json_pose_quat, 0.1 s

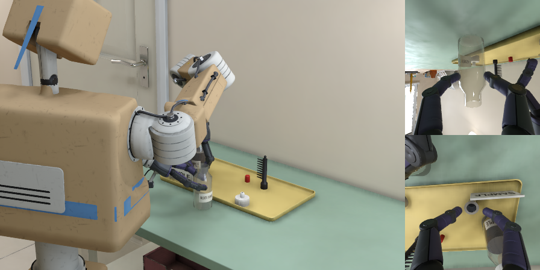R 506 -195 54, -1 0 -100, 52 85 0, 39, tips 0 -28 146, 0 28 147. L 372 -247 75, 27 -84 -47, 95 31 0, 44, tips 0 30 146, 0 -31 146. Base. Camera -1236 -713 838, 90 26 -35, 28 -96 0
{"right": {"position": [0.506, -0.195, 0.054], "rotation": [0.004, -0.271, -0.963, -0.001], "gripper": 0.039, "thumb": [0.000, -0.028, 0.146], "index": [0.000, 0.028, 0.147]}, "left": {"position": [0.372, -0.247, 0.075], "rotation": [0.416, 0.505, 0.693, -0.304], "gripper": 0.044, "thumb": [0.000, 0.030, 0.146], "index": [0.000, -0.031, 0.146]}, "base": [0.000, 0.000, 0.000]}

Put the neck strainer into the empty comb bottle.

{"right": {"position": [0.506, -0.195, 0.040], "rotation": [0.003, -0.271, -0.963, -0.001], "index": [0.000, 0.027, 0.147]}, "left": {"position": [0.372, -0.247, 0.074], "gripper": 0.030, "thumb": [0.000, 0.002, 0.136], "index": [0.000, 0.009, 0.130]}}
